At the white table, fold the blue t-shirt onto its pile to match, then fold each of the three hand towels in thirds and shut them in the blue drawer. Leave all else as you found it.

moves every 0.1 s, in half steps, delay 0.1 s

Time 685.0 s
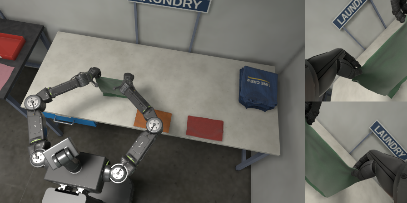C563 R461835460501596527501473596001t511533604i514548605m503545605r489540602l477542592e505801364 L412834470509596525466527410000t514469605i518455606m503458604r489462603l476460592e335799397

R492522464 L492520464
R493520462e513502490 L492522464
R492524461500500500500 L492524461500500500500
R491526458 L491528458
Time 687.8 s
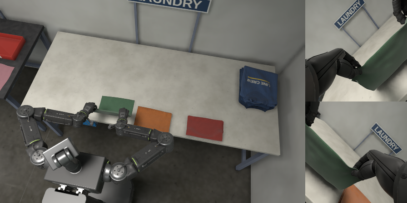C563 R452868415501591540502460591001t511533604i514548605m503546605r489540602l477542592e521822348 L404868424514591538467540415000t514469605i518455606m503458604r489462603l476460592e316819390

R492528461507500500500 L493528460507500498500
R492528461508500499500e500524493 L492530461507500498500
R492530461e500524493 L491528458507500498500
R493528462508500499500e498524493 L490528463507500498500
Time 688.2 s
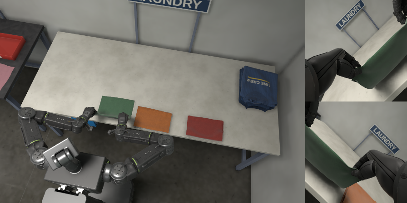C563 R451873409500590544502456590001t511533604i514548605m503546605r489540602l477542592e521827346 L403873418515590541468544416000t514469605i518455606m503458604r489462603l476460592e315824388

R494520471 L493518472
hold
hold
hold
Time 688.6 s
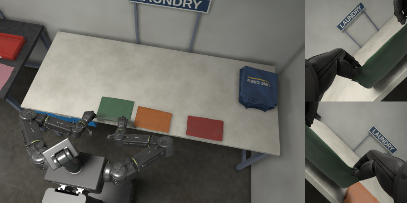C563 R450877404501588547501453588001t511533604i514548606m503546605r489540602l477542592e521830345 L402876414516588544468547418000t514468605i518455606m503458604r489462603l476460592e315828387

L500500497
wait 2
R497498488 L498500486501500498500e493516492
R494500475503500500500 L496500475504500498500e486542479
R491500466e502536477 L498500463504502498500e477578458
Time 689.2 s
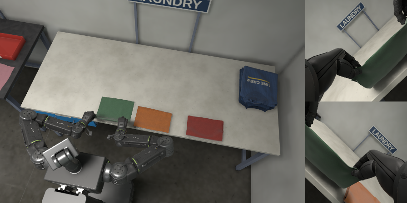C563 R450877404501588547501453588001t511533604i514548606m503546605r489540602l477542592e521830345 L402876413517588544468547418000t514468605i518455606m503458604r489462603l476460592e315828387

R490500463504500501500e502562457 L493498462504500498500e471602436
R490500463504500501500e503582440 L492500464504500498500e471604426
R495500466e499584434 L488500469e475588429
R501500488500500500500e496556455 L494500491500500500500e488554456
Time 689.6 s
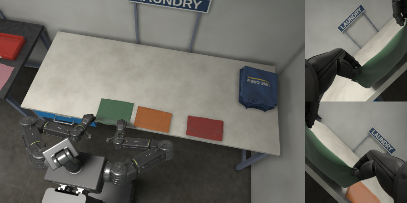C563 R449877399500587549501451587001t511533604i514548606m503546605r489540602l477542592e522837340 L401876408518587545469548418000t514468604i518455606m503458604r489462603l476460592e311842379

R508500513493500500500 L501500516496500502500e499522484
R509500534490500500500 L506498535492500504500e508498509
R509500544487500500500 L508500543489500504500e511486518
R509498544487500500500 L509498544486500505500
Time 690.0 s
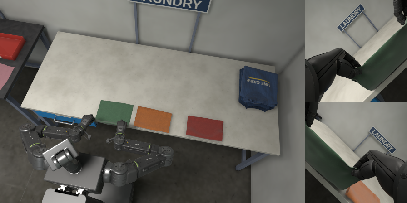C563 R449877399501589547501453589001t511533604i514548606m503546605r489540602l477542592e521844335 L401877408517588544468547418000t514468604i518455606m503458604r489462603l476460592e310848374

R509496544486500499500 L509498544486500505500
R508498546483500500500 L510498547485500506500
R510500550482500501500 L510500550482500507500
R511502553480500500500 L511502553481500508500
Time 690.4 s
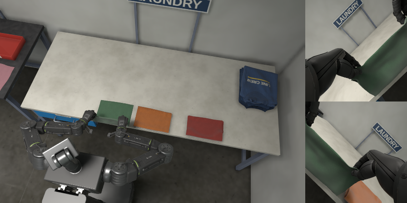C563 R451877406501592539501461592001t511533604i514548606m503546605r489540602l477542592e521841339 L402877416514592537467540414000t514469605i518455606m503458604r489462603l476460592e312845378

R512504554479500502500 L512502554480500507500
R511504556477500500500 L511504556478500509500
R511506556474500501500 L512506554477500508500
R511508556474500501500 L511510556476500509500
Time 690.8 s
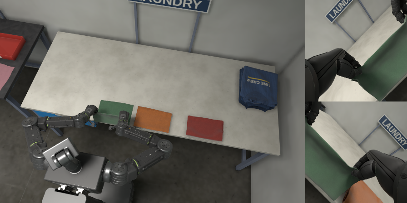C563 R452878415500596528501472596001t511533604i514548605m503545605r489540602l477542592e519838344 L404878424510596526465528411000t514469605i518455606m503458604r489462603l476460592e315843382

R511510556474500501500e478478543 L511510556476500509500e539478532
R511512556474500501500 L511512556474500511500
R512512554474502501500 L512512554474500511500
R510518550472500501500 L510518550474500511500
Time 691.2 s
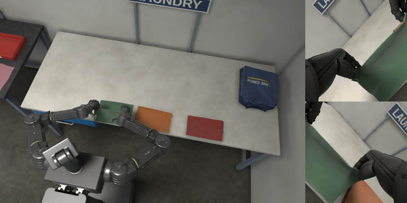C563 R454880424500599514501486599001t512533604i514548605m503545605r489540602l477542592e516835350 L406880433505599513464514408000t514469605i518455606m503458604r489462603l476460592e321840387

R510524547470500500500i502483493 L510522547474500511500i497519491
R509528544470500500500 L509528544473500510500
R508530543470500500500 L511530543472498511500
R508532543470500500500t505529485 L509534542472498511500
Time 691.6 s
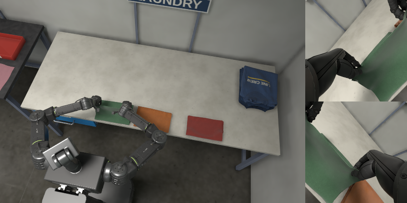C563 R456884432500600497501503600001t511533604i514548605m503545605r489540602l477542592e510834357 L407884441499600498464497407000t514469605i519455606m503458604r489462603l476460592e328838391

R507530540472500501500 L508532539474500511500
R504522528479500502500 L506522529481500508500
Lt502469484
R500502503
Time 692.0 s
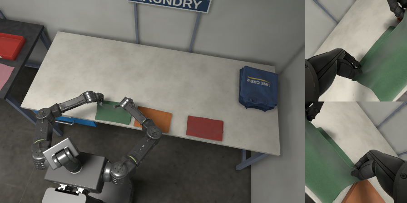C563 R457889438499598481501519598001t512533604i514548605m504545605r489540602l477542592e503834363 L408889447493598482465481408000t514469605i519456606m503458604r489462603l476460592e337838394

hold
hold
hold
R501510506496500499500 L499508504497500500500
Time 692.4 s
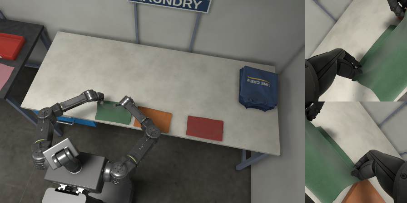C563 R457890438499598479501521598001t512532604i514548605m504545605r489540602l477542592e502834364 L408890448493598481465479409000t514469605i519456606m503458604r489462603l476460592e339837395

R503520512493500500500 L503518510493500502500
R504528518490500500500 L504526515489500504500
R504530521488500499500 L504530518489500504500
R503530520488500499500 L504532518489500504500
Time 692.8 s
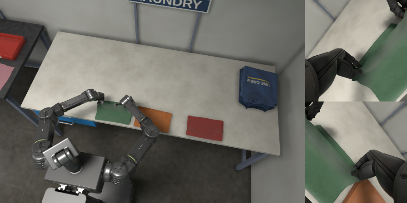C563 R457892440499597476501524597001t512532604i514547605m504545605r489540602l477542592e499834365 L409892449492597478466476409000t514469605i519456606m503458604r489462603l476460592e341838395

R504530518488500499500 L502532517489500504500
R504530518487500500500 L502530517489500504500
R504530518490500500500 L504530515491500506500
R504532518493500500500 L503532512
